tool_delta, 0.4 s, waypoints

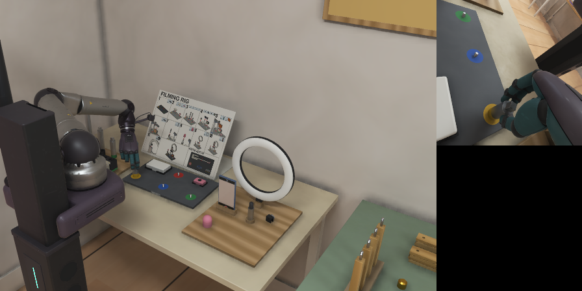R -327 971 1627, 1 100 0, 22 0 -97, 16, tips 12 30 124, 24 62 126, 5 60 125, -10 42 56, -22 41 51. Base. Camera 1781, 1 47 88, 100 -2 0

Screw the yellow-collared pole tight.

R502500498500499529487t500499500i500501500m500501500r500500500l501499500 B500500500
